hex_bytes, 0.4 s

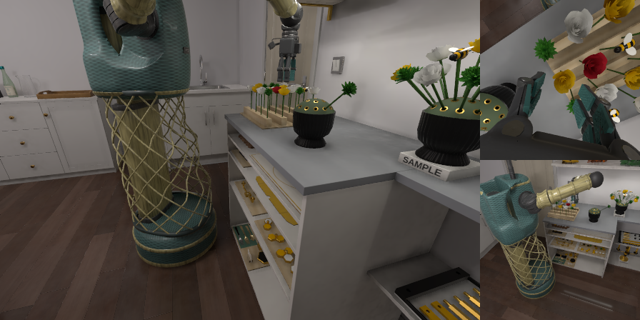R 201 48 1006, 0 100 2, 49 -1 87, 62. Base. Camera 1146, 0 40 92, 100 1 0

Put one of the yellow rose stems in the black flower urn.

83F8518148287E57EE7137FF8007FD
